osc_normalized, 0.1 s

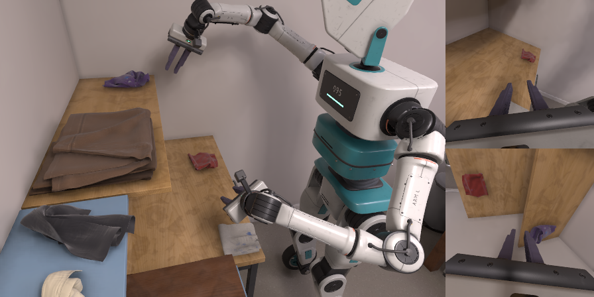R 643 -347 1221, 42 -38 -82, 90 4 43, 24. L 499 90 939, 13 -82 -56, -84 -39 38, 41. Base. Camera 677 756 1575, -18 -81 -55, -98 20 3

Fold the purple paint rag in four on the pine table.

[0.041, -0.075, 0.010, -0.020, -0.018, -0.015, 0.63, 0.012, -0.018, 0.001, -0.011, -0.071, -0.039, 0.36, 0.000, 0.000, 0.000]
